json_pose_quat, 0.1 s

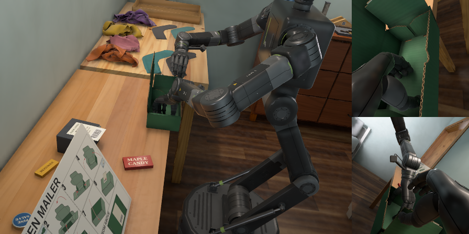R 378 -91 956, -3 62 -79, -3 79 62, 54, tips 15 13 124, 21 81 125, 4 82 125, -13 82 121, -27 84 109. L 411 43 818, 0 1 -100, -59 81 1, 54, tips 15 -12 124, 22 -82 126, 4 -81 125, -13 -82 121, -27 -84 109. Base. Camera 359 1249 1580, 1 -85 -53, -99 -9 13
{"right": {"position": [0.378, -0.091, 0.956], "rotation": [0.007, 0.020, -0.945, -0.326], "gripper": 0.054, "thumb": [0.015, 0.013, 0.124], "index": [0.021, 0.081, 0.125], "middle": [0.004, 0.082, 0.125], "ring": [-0.013, 0.082, 0.121], "little": [-0.027, 0.084, 0.109]}, "left": {"position": [0.411, 0.043, 0.818], "rotation": [0.000, 0.310, -0.951, -0.005], "gripper": 0.054, "thumb": [0.015, -0.012, 0.124], "index": [0.022, -0.082, 0.126], "middle": [0.004, -0.081, 0.125], "ring": [-0.013, -0.082, 0.121], "little": [-0.027, -0.084, 0.109]}, "base": [0.000, 0.000, 0.000]}

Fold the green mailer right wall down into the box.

{"right": {"position": [0.380, -0.099, 0.953], "rotation": [0.006, 0.019, -0.945, -0.327], "gripper": 0.052, "thumb": [0.016, 0.014, 0.124]}, "left": {"position": [0.408, 0.045, 0.809], "rotation": [0.006, 0.309, -0.951, -0.018], "gripper": 0.055, "middle": [0.005, -0.083, 0.126]}}
